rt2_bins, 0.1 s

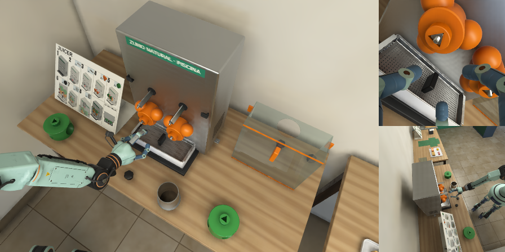R 531 -410 190, 84 -42 -35, -34 -90 27, 59, tips 0 -37 147, 33 19 147, -33 19 147. Base. Camera 40 -637 1095, 53 4 -84, 10 -99 2

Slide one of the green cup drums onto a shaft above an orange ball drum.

0 132 146 126 133 141 129 149 128 128 128 128 128 128 128 128 128 128 128 128
